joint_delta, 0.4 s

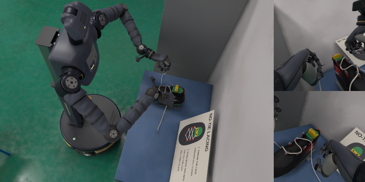R joints 57 27 -69 97 38 -65 49, 578 -21 143, -1 13 -99, 94 33 3, 4, tips 17 33 106, 18 61 108, 6 43 74, -10 40 66, -21 39 60. L joints 24 60 -59 116 -54 -32 122, 546 179 180, 67 -40 -62, -66 6 -75, 0, tips 18 -37 106, 20 -52 108, 6 -44 68, -10 -41 60, -22 -40 55. Torso joints 758. Base. Camera 519 -818 1637, -8 48 -87, 97 23 4

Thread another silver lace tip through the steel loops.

R500501500500501500499500t500500500i500500500m500500500r500500500l501500499 L467394511378315548627500t501497499i500502499m500500499r500499499l501500499
